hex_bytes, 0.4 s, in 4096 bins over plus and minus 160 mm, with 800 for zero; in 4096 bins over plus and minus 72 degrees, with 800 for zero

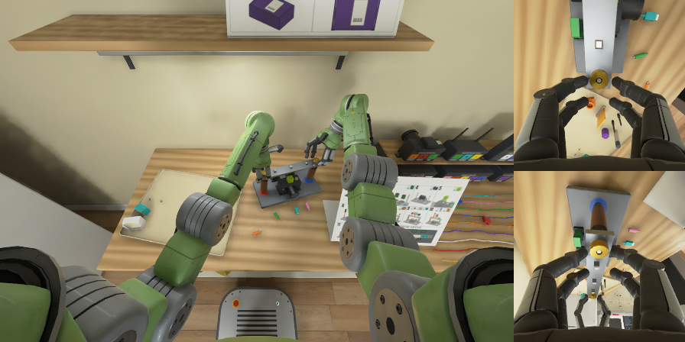R 246 588 518, -37 91 -17, 41 0 -91, 33, tips 18 -24 146, 18 25 147, -18 24 146, -18 -24 146. L 13 597 448, 2 100 2, 29 1 -96, 33, tips 18 25 146, 18 -24 146, -18 -24 146, -18 24 146. Base. Head 0 52. Camera 1615, 0 79 61, 100 0 0

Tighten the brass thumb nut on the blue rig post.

8198007F6800800800BCD8008008008008008008008008008008008008147FD802800800800BC6800800800800800800800800800800800800800800800800800
